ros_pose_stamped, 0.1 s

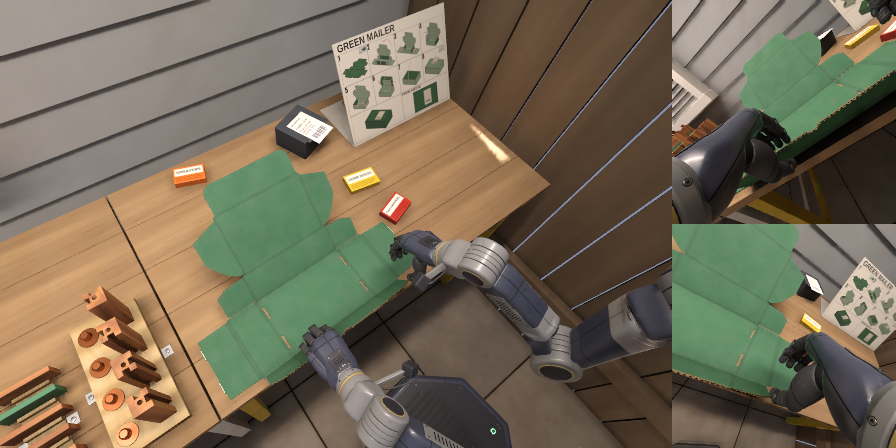R 453 -63 110, 2 8 -100, 98 -22 0, 42, tips 15 18 124, 21 76 126, 4 75 125, -12 75 122, -28 78 109. L 447 178 54, 36 -5 -93, -92 13 -37, 25, tips 15 -27 124, 21 -66 126, 4 -67 125, -12 -67 122, -28 -70 109. Base. Camera 330 335 896, 33 -39 -86, -67 -74 7
right_pose: {position: {x: 0.4526, y: -0.0630, z: 0.1104}, orientation: {x: -0.780, y: -0.624, z: -0.034, w: 0.026}}
right_gripper: {position: 0.0417}
right_thumb: {thumb_x: 0.0147, thumb_y: 0.0184, thumb_z: 0.1241}
right_index: {index_x: 0.0209, index_y: 0.0756, index_z: 0.1257}
right_middle: {middle_x: 0.0044, middle_y: 0.0746, middle_z: 0.1248}
right_ring: {ring_x: -0.0123, ring_y: 0.0754, ring_z: 0.1218}
right_little: {little_x: -0.0277, little_y: 0.0778, little_z: 0.1092}
left_pose: {position: {x: 0.4470, y: 0.1783, z: 0.0536}, orientation: {x: -0.643, y: 0.742, z: -0.142, w: 0.122}}
left_gripper: {position: 0.0249}
left_thumb: {thumb_x: 0.0148, thumb_y: -0.0270, thumb_z: 0.1243}
left_index: {index_x: 0.0210, index_y: -0.0664, index_z: 0.1255}
left_middle: {middle_x: 0.0041, middle_y: -0.0674, middle_z: 0.1249}
left_ring: {ring_x: -0.0124, ring_y: -0.0673, ring_z: 0.1219}
left_little: {little_x: -0.0276, little_y: -0.0696, little_z: 0.1094}
base: {forward: 0.0000, left: 0.0000, turn_left: 0.000}

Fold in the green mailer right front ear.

right_pose: {position: {x: 0.4528, y: -0.0630, z: 0.1103}, orientation: {x: -0.780, y: -0.624, z: -0.034, w: 0.026}}
right_gripper: {position: 0.0420}
right_thumb: {thumb_x: 0.0148, thumb_y: 0.0181, thumb_z: 0.1242}
right_index: {index_x: 0.0209, index_y: 0.0751, index_z: 0.1252}
right_middle: {middle_x: 0.0044, middle_y: 0.0748, middle_z: 0.1248}
right_ring: {ring_x: -0.0124, ring_y: 0.0752, ring_z: 0.1217}
right_little: {little_x: -0.0277, little_y: 0.0781, little_z: 0.1093}
left_pose: {position: {x: 0.4533, y: 0.1783, z: 0.0440}, orientation: {x: -0.643, y: 0.742, z: -0.141, w: 0.122}}
left_gripper: {position: 0.0158}
left_thumb: {thumb_x: 0.0148, thumb_y: -0.0313, thumb_z: 0.1243}
left_index: {index_x: 0.0210, index_y: -0.0604, index_z: 0.1256}
left_middle: {middle_x: 0.0041, middle_y: -0.0643, middle_z: 0.1249}
left_ring: {ring_x: -0.0124, ring_y: -0.0613, ring_z: 0.1219}
left_little: {little_x: -0.0276, little_y: -0.0646, little_z: 0.1094}
base: {forward: 0.0001, left: 0.0002, turn_left: 0.000}
